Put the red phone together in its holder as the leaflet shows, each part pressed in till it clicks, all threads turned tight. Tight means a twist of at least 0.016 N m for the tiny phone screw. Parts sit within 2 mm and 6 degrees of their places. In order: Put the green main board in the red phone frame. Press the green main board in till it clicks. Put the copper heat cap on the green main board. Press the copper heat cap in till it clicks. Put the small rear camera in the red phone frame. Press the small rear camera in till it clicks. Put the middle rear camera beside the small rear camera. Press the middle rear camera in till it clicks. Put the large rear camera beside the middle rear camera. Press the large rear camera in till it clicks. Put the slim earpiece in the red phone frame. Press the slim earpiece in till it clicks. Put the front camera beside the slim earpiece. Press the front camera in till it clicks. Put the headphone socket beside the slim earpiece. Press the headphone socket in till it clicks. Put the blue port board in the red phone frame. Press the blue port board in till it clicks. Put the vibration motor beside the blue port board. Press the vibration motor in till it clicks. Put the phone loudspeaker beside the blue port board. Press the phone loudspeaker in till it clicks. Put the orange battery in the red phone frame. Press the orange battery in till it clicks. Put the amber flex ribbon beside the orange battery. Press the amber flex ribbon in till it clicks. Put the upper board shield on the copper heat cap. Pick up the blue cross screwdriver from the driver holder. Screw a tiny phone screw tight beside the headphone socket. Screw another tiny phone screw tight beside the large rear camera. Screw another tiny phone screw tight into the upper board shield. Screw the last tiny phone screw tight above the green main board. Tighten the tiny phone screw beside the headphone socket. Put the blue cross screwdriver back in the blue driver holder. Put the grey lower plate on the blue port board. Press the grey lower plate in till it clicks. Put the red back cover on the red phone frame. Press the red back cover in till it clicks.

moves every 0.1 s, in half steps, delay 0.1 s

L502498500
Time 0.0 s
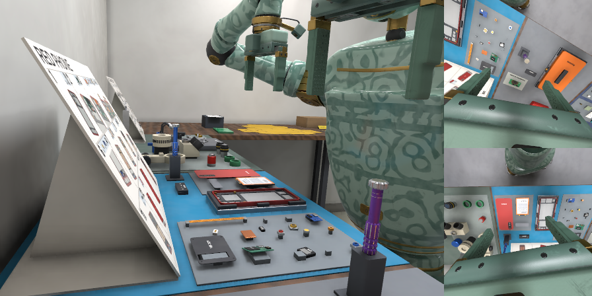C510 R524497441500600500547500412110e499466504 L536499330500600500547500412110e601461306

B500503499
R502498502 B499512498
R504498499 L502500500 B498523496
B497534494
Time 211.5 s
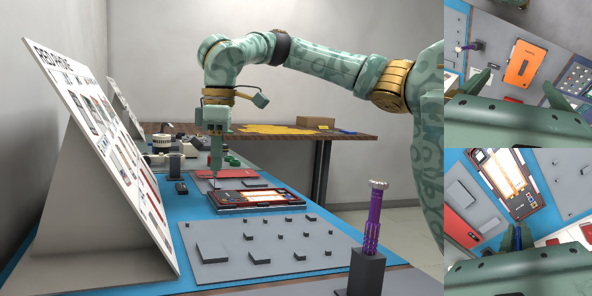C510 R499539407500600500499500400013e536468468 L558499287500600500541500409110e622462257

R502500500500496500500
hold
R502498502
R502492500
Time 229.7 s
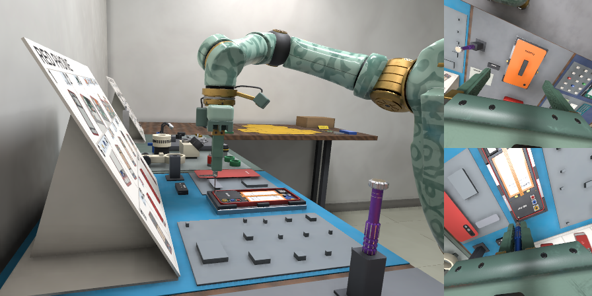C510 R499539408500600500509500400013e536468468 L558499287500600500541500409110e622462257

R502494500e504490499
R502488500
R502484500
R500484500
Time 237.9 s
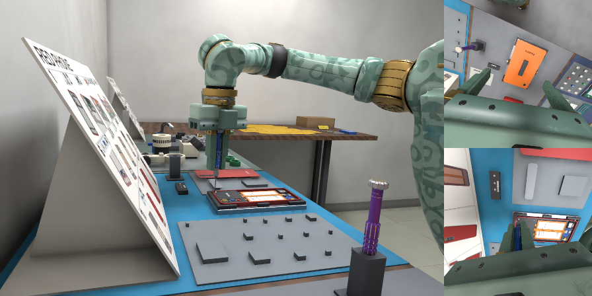C510 R499539408499600501589501545013e534476470 L559498287500600500541500409110e622462257

R504510497496618499500e499518504
R502510500496610499500e499518504
R502510500497570496500
R502510502500526498500
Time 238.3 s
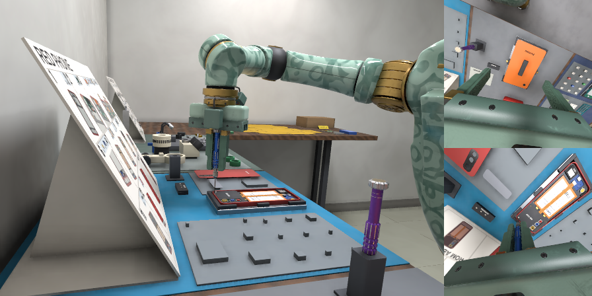C510 R499539407499600500593501462013e534478470 L559498287500600500541500409110e622462257

hold
hold
R500504502
R500498502502496498500
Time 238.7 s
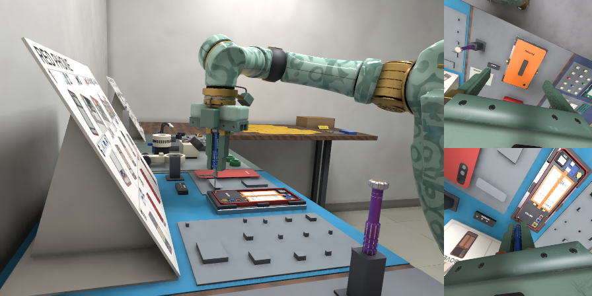C510 R499539407499600500587501451013e534479470 L559498287500600500541500409110e622462257

R502498502502474498500
R502496500500446500500
R504496499500420500500
R502496500500404500500
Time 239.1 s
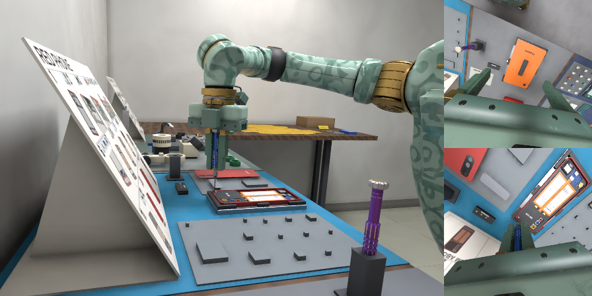C510 R499538408500600500595500469013e534478470 L558498287500600500541500409110e622461257

R502496500500398500500
R502496502500396500500
R502496502500396500500e504484501
R500498502500396500500
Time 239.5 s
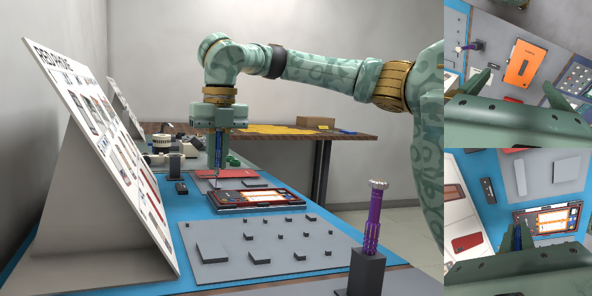C510 R499538408500600500591500542013e534476470 L558498287500600500541500409110e622461257

R500498500500396500500
R502496500500396500500
R502496500498396500500
R502496502498396500500
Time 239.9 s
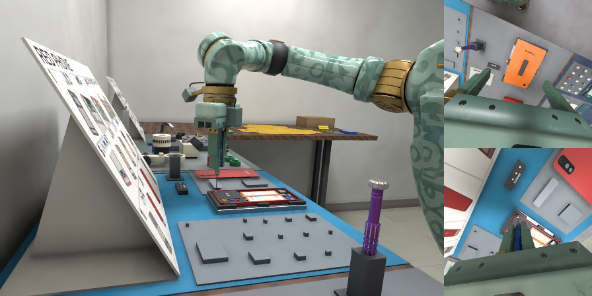C510 R499538408500600500535500594013e535474469 L558499287500600500541500409110e622461257

R500496502500396500500e501486496
R500496500500396500500
R500496500500396500500
R502498502500396500500
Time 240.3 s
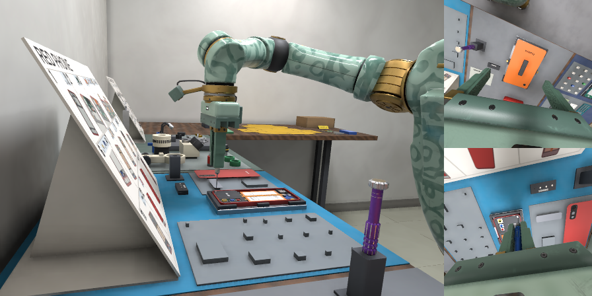C510 R499537408500600500459500591013e535472469 L559498287500600500541500409110e622461257

R500498502500396500500
R500496500498396500500
R500496500498396500500
R502496502500396500500e502488498
